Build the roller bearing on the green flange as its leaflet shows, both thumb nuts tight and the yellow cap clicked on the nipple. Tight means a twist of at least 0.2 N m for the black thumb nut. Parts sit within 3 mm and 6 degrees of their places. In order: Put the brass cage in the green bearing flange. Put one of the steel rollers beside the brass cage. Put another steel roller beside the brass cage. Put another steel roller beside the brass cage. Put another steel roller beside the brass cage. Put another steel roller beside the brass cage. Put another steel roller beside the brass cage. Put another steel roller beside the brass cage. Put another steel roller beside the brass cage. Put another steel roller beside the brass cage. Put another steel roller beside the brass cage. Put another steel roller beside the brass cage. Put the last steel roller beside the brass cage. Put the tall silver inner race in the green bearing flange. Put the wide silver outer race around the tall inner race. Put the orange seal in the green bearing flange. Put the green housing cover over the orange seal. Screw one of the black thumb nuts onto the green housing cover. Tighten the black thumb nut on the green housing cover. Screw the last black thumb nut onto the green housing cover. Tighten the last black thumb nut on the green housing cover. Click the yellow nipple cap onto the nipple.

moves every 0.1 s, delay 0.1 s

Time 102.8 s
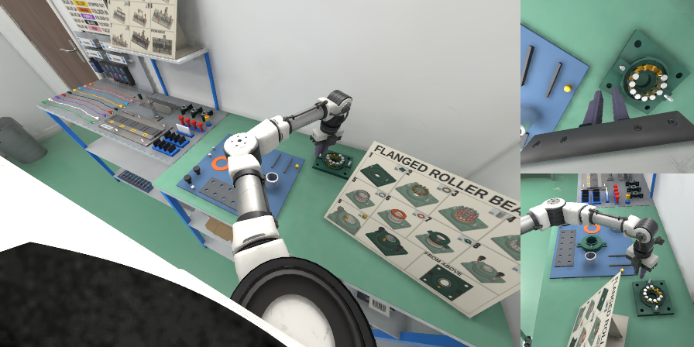C550 R558630383500600501595500531017e486581334 E526550

R444500484e449504481
R444499485e451504478
R443501485e451504474
R443501485e454504472
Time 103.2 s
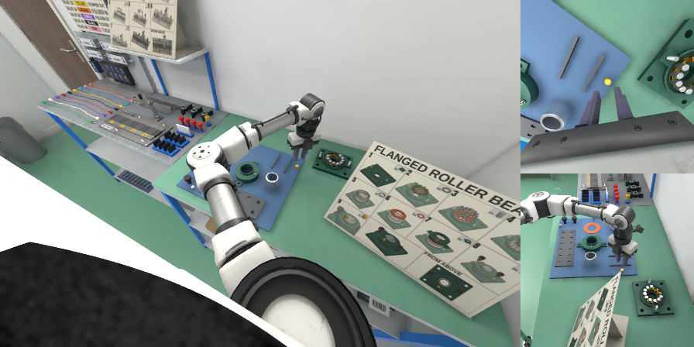C550 R535630377500600501595500531026e465583325 E526550

R444500485e457504470
R444500485e459501468
R444500485
R444500485
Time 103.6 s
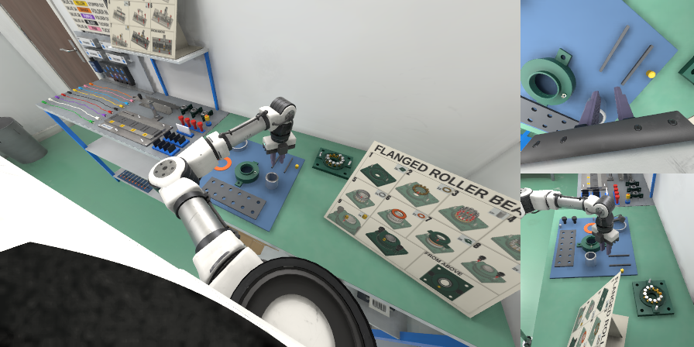C550 R512630371500600501595500531026e447583312 E526550

R445499485
R444500485e470501462
R444500485e473499462
R444500485e476499462
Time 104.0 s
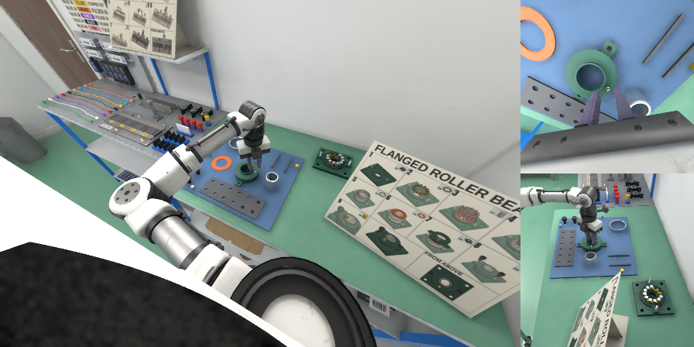C550 R489630365500600500595500531026e435585296 E526550

R444500485e479503462
R444499485e481500462
R444500485e484499464
R444500486e486500464
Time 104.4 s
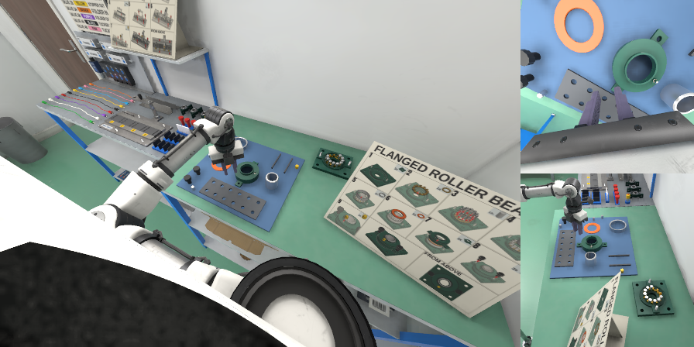C550 R466630359500600500595500531026e427585280 E526550

R444500486e489501467
R445501485e491501469
R446502485e492500469
R453504487e494498475
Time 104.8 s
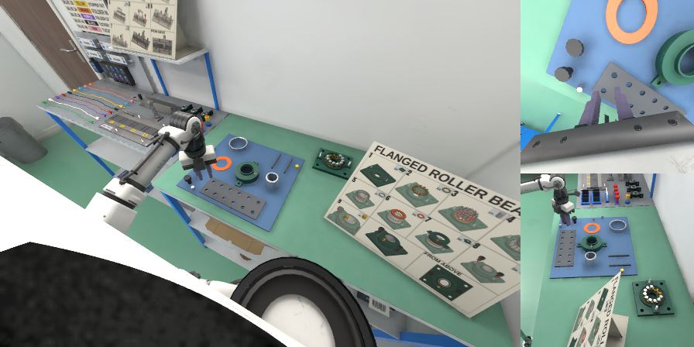C550 R446631354500600500595500531026e423586267 E526550

R467507491e497501485
R481507495
R492505498
hold
